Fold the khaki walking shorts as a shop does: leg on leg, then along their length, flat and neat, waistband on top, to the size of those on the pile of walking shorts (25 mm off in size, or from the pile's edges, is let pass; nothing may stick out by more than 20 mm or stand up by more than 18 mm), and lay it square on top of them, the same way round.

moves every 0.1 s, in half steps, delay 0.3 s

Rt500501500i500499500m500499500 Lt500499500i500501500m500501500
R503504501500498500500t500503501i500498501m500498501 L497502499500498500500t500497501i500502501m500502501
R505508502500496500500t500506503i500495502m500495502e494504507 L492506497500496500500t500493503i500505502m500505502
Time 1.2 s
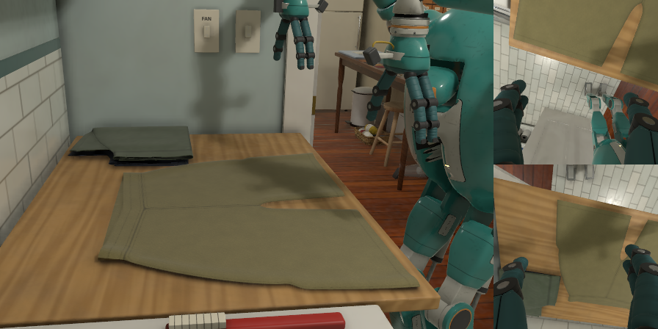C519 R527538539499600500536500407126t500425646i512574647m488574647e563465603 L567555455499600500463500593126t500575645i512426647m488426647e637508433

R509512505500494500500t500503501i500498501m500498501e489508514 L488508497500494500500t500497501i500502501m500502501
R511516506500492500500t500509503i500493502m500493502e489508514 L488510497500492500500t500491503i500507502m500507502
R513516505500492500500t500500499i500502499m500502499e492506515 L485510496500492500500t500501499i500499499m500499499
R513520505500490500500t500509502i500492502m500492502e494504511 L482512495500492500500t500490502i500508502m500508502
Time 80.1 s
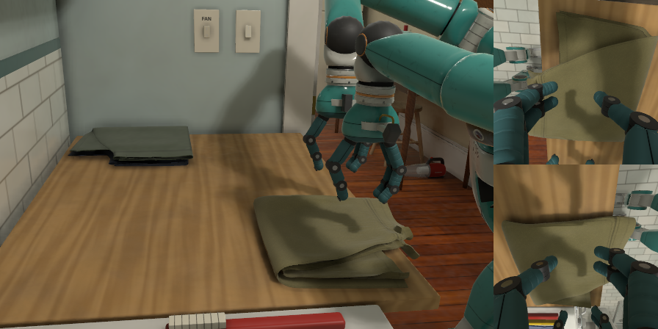C519 R543579472499599487599503513049t500467645i512532647m488532647e560495547 L548579435498600496401497487048t500533646i512468647m488468647e578530370

R440506486499498494500 L441508481493500494500
R444506489499500494500 L444506484493498494500
R448506489498500496500 L449506484495498494500
R452506492498500496500 L454504486496500495500
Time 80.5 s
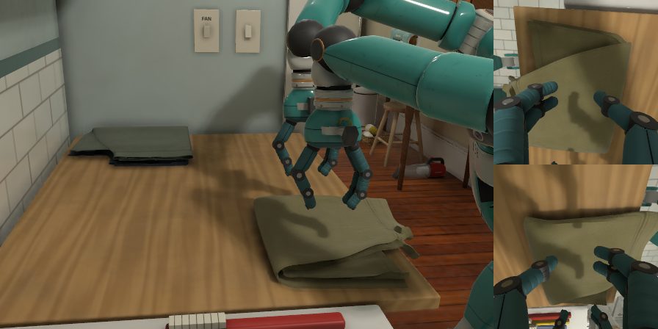C519 R529580469504599485599498514048t500467645i512532647m488531647e557502542 L534581431504599491401502487048t500533646i512468647m488468647e575529376

R458506491498500496500 L459504488495500498500
R464502493498500496500 L464504490495500498500
R471502494 L472504491496500497500
R483502497 L485502496
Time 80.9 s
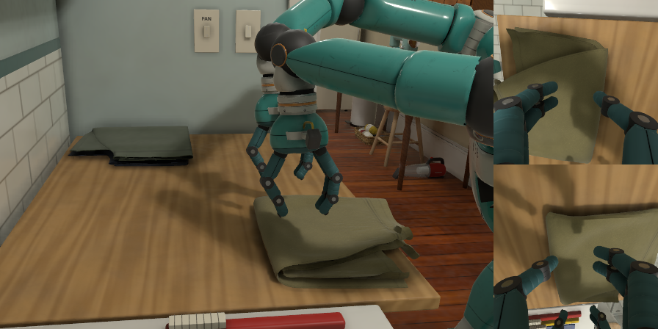C519 R517582467509598484599493514047t500467646i512532647m488531647e554508535 L523582427509599487401507486048t500533646i512468647m488468647e572528384

hold
L500500500
hold
hold
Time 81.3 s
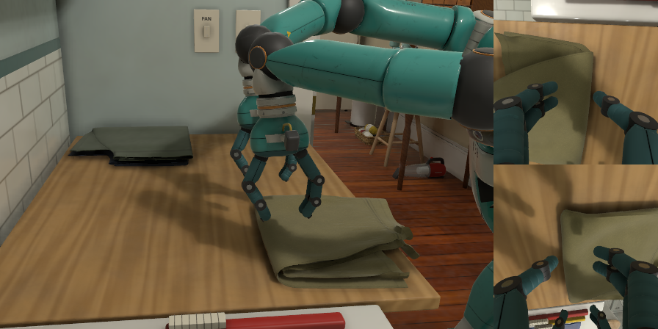C519 R511582465511598484599491514047t500467646i512532647m488531647e553512530 L517582425511598484401509485048t500533646i512468647m488468647e570528390

R501500497 L504500498 B501500499
R504500494500498500500 L506500495 B502500497
R508500489 L509500491500498500500 B503500495
R511500486500496500500 L514500487 B505499493
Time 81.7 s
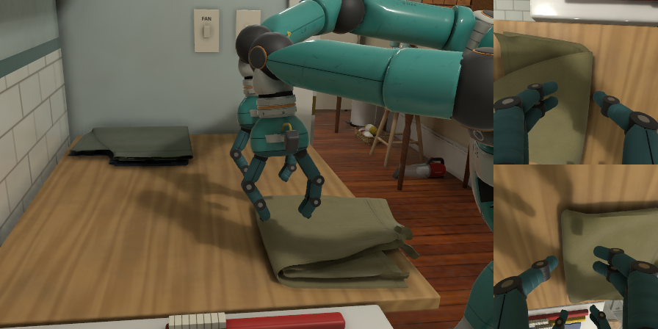C519 R511582465511598484599492514047t500467646i512532647m488531647e554512530 L517582425511598484401508486048t500533646i512468647m488468647e570528390

R514500482500496500500 L518500483500496500500 B506499492
R515500480500496500500 L521500479500494500500 B508499490
R519500475500496500500 L524500476499494498500 B509499488
R521500470500494500500 L527500472499494498500 B510499486
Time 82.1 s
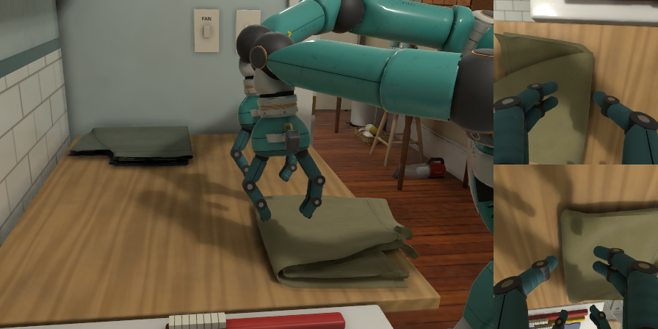C519 R512582465510598484599492515047t500467646i512532647m488531647e553512530 L517582425510598484401508486048t500533646i512468647m488468647e568528388

R523502469499494498500 L531502472500494500500 B511499484
R527500468499494498500 L536500468500494500500 B512499483
R528500465500492500500 L539500464500492500500 B512499482
R529500462500492500500 L540500463502492499500 B513499481
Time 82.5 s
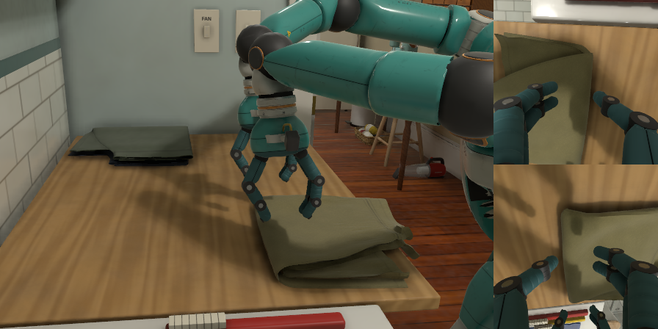C519 R511582465510598484599492515047t500467646i512532647m488531647e551511531 L517582425511598484401508485048t500533646i512468647m488468647e564528383

R533500458500492500500 L544500462502492499500 B515498479
R533500458500490500500 L543500460499492498500 B516498478
R533500458500490500500e501488473 L545500459499490498500 B516498477
R535500457500490500500 L549500457500490500500 B516498477
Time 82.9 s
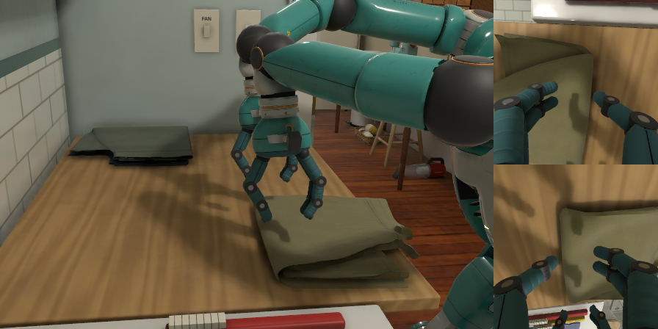C519 R512582464511598484599492514047t500467646i512532647m488531647e549511533 L517582424510598485401508485048t500533646i512468647m488468647e558529377

R537498456500492500500 L550500455500490500500 B516498477
R536500454500492500500 L548498456500490500500 B516498477
R534500455500490500500 L548500456499490498500 B516498476
R538500454499490498500 L549500457499490498500 B517499476
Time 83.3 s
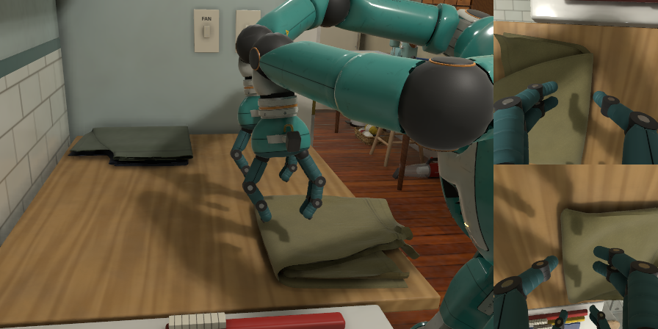C519 R512582465511598484599492515047t500467646i512532647m488531647e546509534 L517583425510598484401508485048t500533646i512468647m488468647e551528372

R536500454499490498500 L549500457499492498500 B517499476
R536500454500490500500 L548500456500492500500 B516498477
R535500457500490500500 L547500458502490499500 B515498478
R535500462500492500500 L546498461500490500500 B515498479
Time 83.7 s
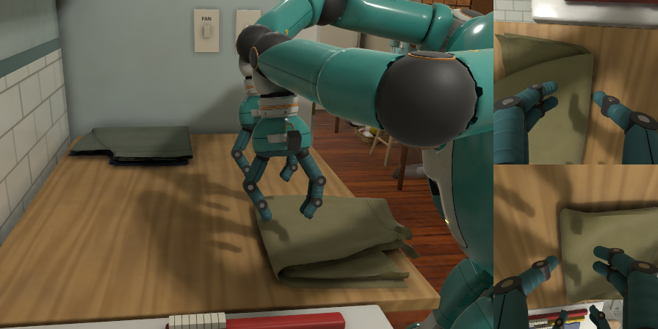C519 R512582465511598484599491514047t500467646i512532647m488531647e544508536 L517582425510598484401508485048t500533646i512468647m488468647e544527368

R532500461500492500500 L544500462499492498500 B515498479
R529500462500492500500 L540502463499492498500 B514499480
R528500465500492500500 L537500465500492500500 B513499481
R527498468500494500500 L536500468500494500500 B512499483
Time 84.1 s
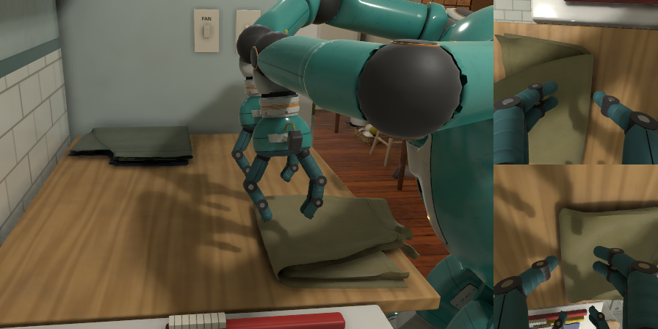C519 R512582465511598484599492515047t500467646i512532647m488531647e541507537 L517582425510598484401508485048t500533646i512468647m488468647e539524365

R526498470500494500500 L533498471500494500500 B511499485
R522500472500494500500 L530500475501494497500 B510499486
R519500475 L525500477499496498500 B509499487
R517500479500496500500 L521500479500496500500 B507499489
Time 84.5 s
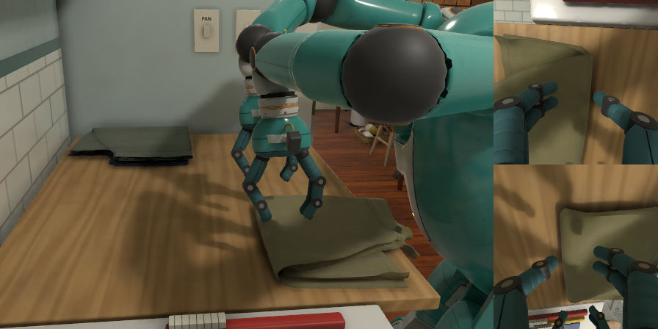C519 R512582465511598484599492515047t500467646i512532647m488531647e539507538 L517582425510598484401508485048t500533646i512468647m488468647e535520364

R512500483 L518500483 B506499491
R511500486500496500500 L516500486500496500500 B505499493
R508500489 L511500490 B504500495
B502500497
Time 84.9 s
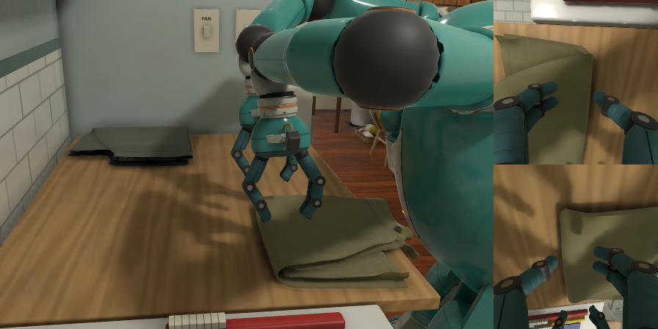C519 R512582465511598484599492514047t500467646i512532647m488531647e538506539 L517582425511598484401508486048t500533646i512468647m488468647e532517364

R501500497 L503500496
R502500499
hold
hold
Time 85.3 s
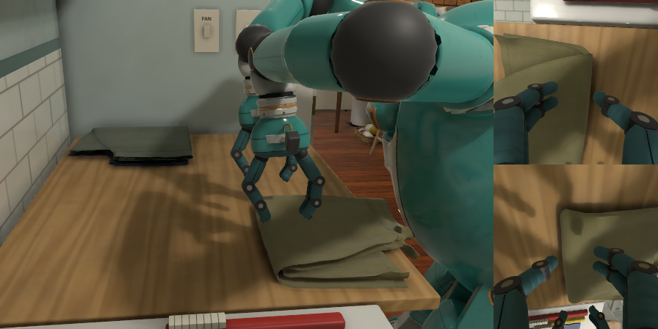C519 R512582465511598484599492514047t500467646i512532647m488531647e537506539 L517583425511598484401508486048t500533646i512468647m488468647e532515364

L498500501
hold
hold
hold
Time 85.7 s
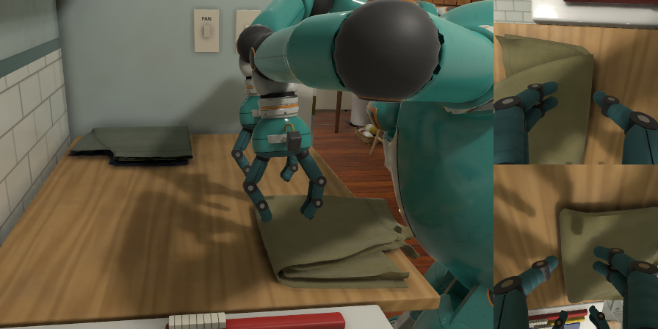C519 R512582465511598484599492514047t500467646i512532647m488531647e537506539 L517583425511598484401508486048t500533646i512468647m488468647e532515364

R500504500 L498504501
R498508501499500498500 L497508499499500498500
R497512499 L496512500
R497516499499500498500 L496516500499500498500
R498518501499500498500 L496518500
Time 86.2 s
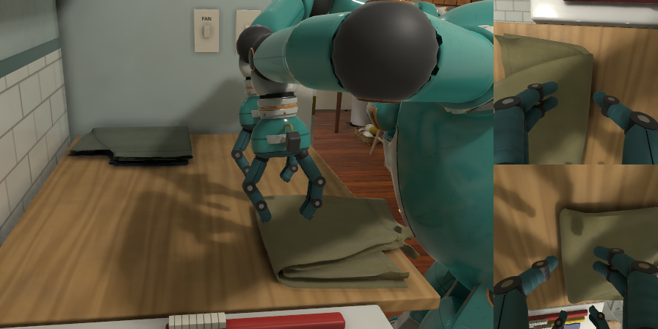C519 R512583465511598484599492514047t500467646i512532647m488531647e537506539 L517583425511598484401509486048t500533646i512468647m488468647e532515364

R496520502498500496500 L496520500501500497500
R496522500 L496522500500498496500
R497526499500498496500 L496524500498498496500
R497526499 L496526500499500498500
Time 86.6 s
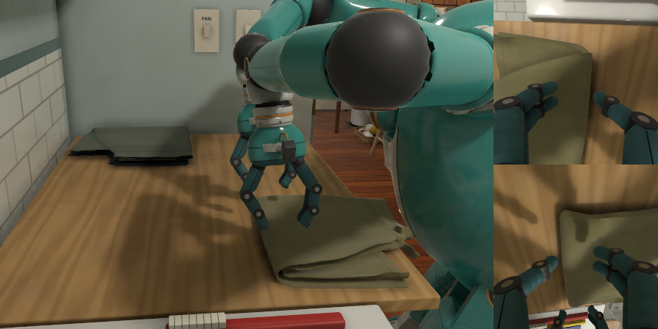C519 R511586465512598484598490514047t500467646i512532647m488531647e537509539 L516586425512598483402510486048t500533646i512468647m488468647e531517364

R498526501499500498500 L497528499499500498500
R498526501 L500526500
R498526501 L500526500
R500526500 L500524500
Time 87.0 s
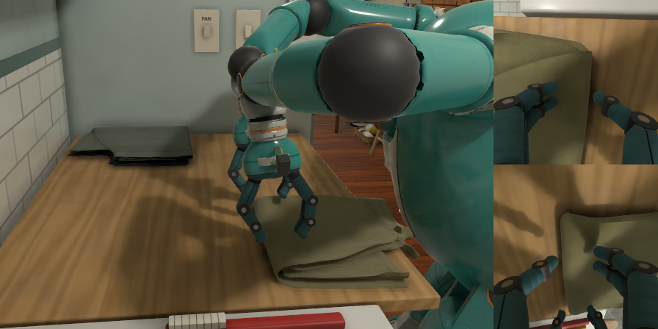C519 R511592465515597483598487515047t500467646i512532647m488531647e536514538 L515592425515597483402513485048t500533646i512468647m488468647e529520365

R500524500 L498522501
R500520500 L500520500
R500516500 L500518500
R500510500
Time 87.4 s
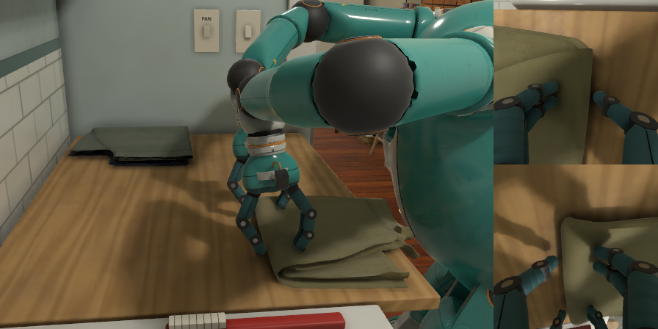C519 R511597465515597483598487515047t500467646i512532647m488531647e536517537 L515597424515597483402513485048t500533646i512468647m488468647e528523366

hold
hold
R502504499m500499500 L503504501t500499500i500501500m500501500
Rt500505499i500497500m500496499 L504504500t500495499i500504499m500504499
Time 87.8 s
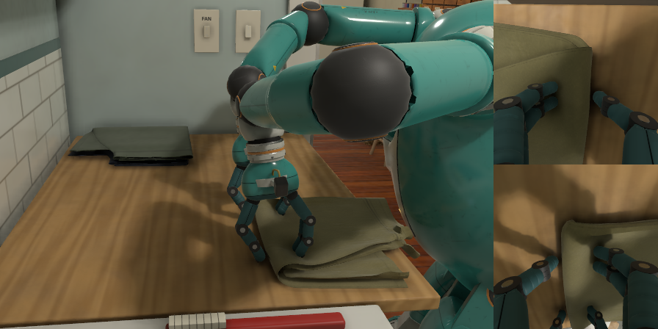C519 R510600465515597483598487515047t500467645i512531646m488531647e536519537 L515600425515597483402513485047t500532646i512468647m488468647e528525366

R504504500t500511498i500492499m500492498 L504504500t500489497i500509498m500508498
R507504501t500512497i500491498m500491498 L504504500t500488497i500509498m500509498
Rt500515496i500487498m500487498 L503502501t500484496i500513498m500513498
R503502501t500516495i500485497m500487497 L503502501t500485495i500513497m500515497
Rt500513496i500486497m500488497 L503502501t500487496i500512497m500515497
